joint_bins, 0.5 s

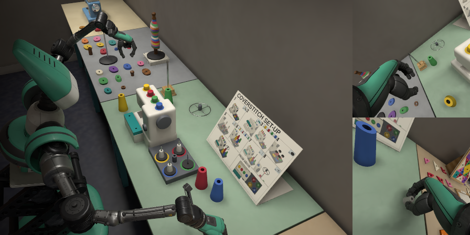R joints 85 87 -61 69 84 -55 5, 562 -666 29, 0 0 -100, 93 -38 0, 13, tips 15 32 124, 24 59 125, 6 61 125, -10 41 65, -21 40 58. L joints 145 59 -83 97 89 -96 38, 559 264 315, -1 0 -100, -100 0 1, 29, tips 15 -25 124, 23 -68 125, 7 -68 125, -10 -40 66, -21 -39 60. Torso joints 87. Base. Camera 231 -1095 1008, 32 71 -63, 91 -41 0

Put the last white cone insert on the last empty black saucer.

137 127 137 129 121 112 129 0 128 128 128 127 125 128 128 126 128 128 128 125 129 129 127 128 128 128 128 128 128 128 76 128 128 128 128 128 128 128 128 128 128 128 128 128 128 128 128 128 128 128
